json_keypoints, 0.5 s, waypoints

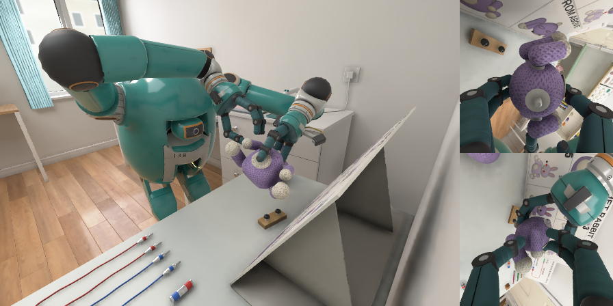R 481 0 203, 73 5 -68, 63 32 71, 33, tips 0 -26 145, 12 23 147, -12 25 147. L 542 -13 149, 4 -81 -59, 35 -54 77, 75, tips 0 47 145, 12 -44 147, -12 -45 146. Base. Camera 855 -341 380, -74 54 -40, 61 79 -5
{"right": {"points": [393.0, -6.6, 284.4, 464.1, -8.4, 184.2, 497.6, 8.4, 221.6], "thumb": [0.0, -25.8, 145.2], "index": [11.5, 23.2, 146.9], "middle": [-11.5, 25.3, 146.9]}, "left": {"points": [537.3, 84.1, 219.5, 558.3, -38.7, 185.6, 525.4, 12.7, 112.6], "thumb": [0.0, 47.5, 145.4], "index": [11.5, -44.0, 146.5], "middle": [-11.5, -45.5, 146.2]}, "base": [0.0, 0.0, 0.000]}

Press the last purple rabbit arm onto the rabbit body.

{"right": {"points": [380.5, -1.9, 291.2, 425.9, -16.1, 162.1, 511.2, 25.2, 257.7], "thumb": [0.0, -66.2, 145.4], "index": [11.5, 65.6, 146.3], "middle": [-11.5, 65.6, 146.5]}, "left": {"points": [537.2, 84.1, 219.6, 555.7, -34.8, 180.2, 527.8, 8.8, 118.3], "thumb": [0.0, 19.7, 141.5], "index": [11.5, -21.5, 143.5], "middle": [-11.5, -23.2, 143.5]}}
